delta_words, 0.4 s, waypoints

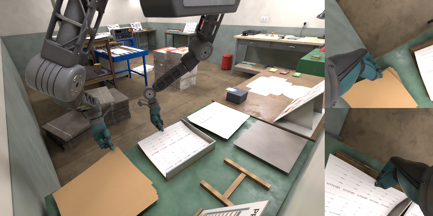R -29 594 748, 49 56 -66, -25 82 51, 0, tips 15 39 125, 17 51 126, 6 44 66, -10 42 59. L -263 561 577, 56 56 -61, 44 -82 -36, 0, tips 14 -41 125, 16 -53 126, 6 -44 66, -10 -42 59. Base. Camera 1465, -2 51 86, 100 4 0

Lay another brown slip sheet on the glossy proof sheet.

R left 5 up 3 away 6 tipaway 0 open 5t500494499i499510499m500500507r500499506 L left 23 down 44 near 12 tipaway 0 open 6t501510499i499492500m500500507r500502507 B500500500
